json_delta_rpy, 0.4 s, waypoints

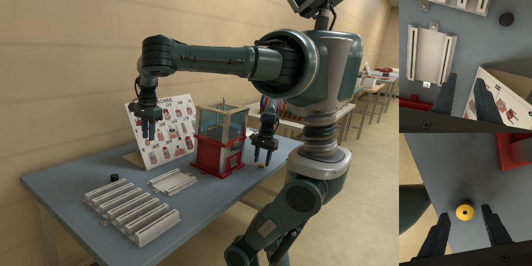R 211 -138 751, 1 0 -100, 100 -4 1, 46. L 497 295 901, 0 -2 -100, 100 0 0, 26. Base. Camera -232 909 1255, 58 -74 -33, -77 -63 6

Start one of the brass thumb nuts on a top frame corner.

{"right": {"position": {"x": -0.4, "y": 0.6, "z": -16.5}, "rotation": {"roll": 0.1, "pitch": 0.0, "yaw": 0.0}}, "left": {"position": {"x": 0.1, "y": 0.3, "z": -0.2}}}
